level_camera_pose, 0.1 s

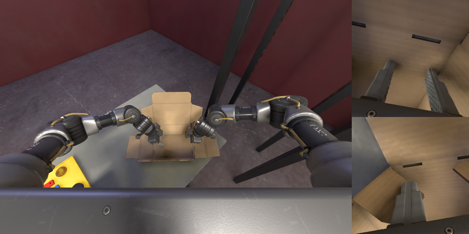R 82 717 346, -26 94 22, -4 22 -97, 0. L -84 747 336, 38 92 0, -1 0 100, 45. Base. Head 0 56. Camera 765, 0 83 56, 100 0 0
R521679336474594522496522403000 L479687334538592500499500600045 B500500500 E500500

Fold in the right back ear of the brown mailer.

R515683340487596525499525403000 L479690334537593500500500600045
